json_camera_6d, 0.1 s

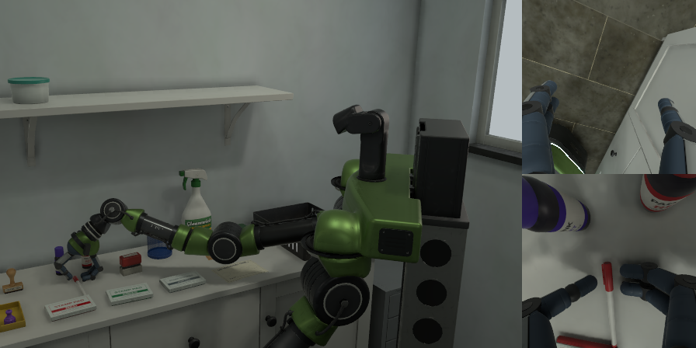R -548 314 1613, -26 94 22, 83 10 55, 26, tips 0 -22 129, 12 21 131, -12 20 129. L -488 779 1212, -7 96 27, -71 -24 67, 126, tips 0 75 145, 12 -74 147, -12 -74 147. Camera 1549, 2 -96 -27
{"right": {"position": [-0.548, 0.314, 1.613], "rotation": [-0.494, -0.328, 0.805, 0.829, 0.099, 0.550], "gripper": 0.026, "thumb": [0.000, -0.022, 0.129], "index": [0.012, 0.021, 0.131], "middle": [-0.012, 0.020, 0.129]}, "left": {"position": [-0.488, 0.779, 1.212], "rotation": [-0.702, 0.145, -0.697, -0.709, -0.236, 0.665], "gripper": 0.126, "thumb": [0.000, 0.075, 0.145], "index": [0.012, -0.074, 0.147], "middle": [-0.012, -0.074, 0.147]}}

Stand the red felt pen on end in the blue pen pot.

{"right": {"position": [-0.549, 0.316, 1.613], "rotation": [-0.494, -0.327, 0.805, 0.830, 0.099, 0.549], "gripper": 0.017, "thumb": [0.000, -0.017, 0.129], "index": [0.012, 0.016, 0.131], "middle": [-0.012, 0.016, 0.130]}, "left": {"position": [-0.488, 0.779, 1.212], "rotation": [-0.702, 0.145, -0.697, -0.709, -0.235, 0.665], "gripper": 0.126, "thumb": [0.000, 0.075, 0.145], "index": [0.012, -0.074, 0.147], "middle": [-0.012, -0.074, 0.147]}}
